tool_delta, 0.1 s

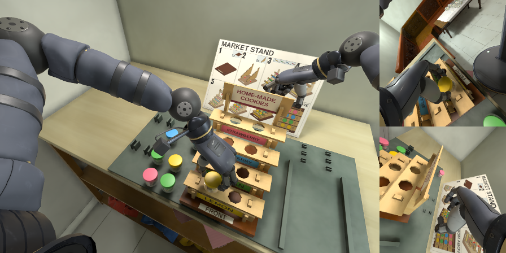R 285 374 463, 0 100 0, -80 0 60, 26, tips 16 19 107, 16 75 108, 6 43 74, -10 40 66, -21 39 60. L 64 453 243, -1 100 2, -82 -1 58, 39, tips 15 -18 125, 24 -72 125, 6 -71 126, -10 -42 56, -22 -42 51. Base. Head 22 46. Camera 1374, 0 72 69, 100 0 0

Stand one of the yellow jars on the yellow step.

R500500500500500500501t500500500i500500500m500500500r500500500l500500500 L500500505500500500486t500487498i499506499m500507498r500500500l500500500 B500500500
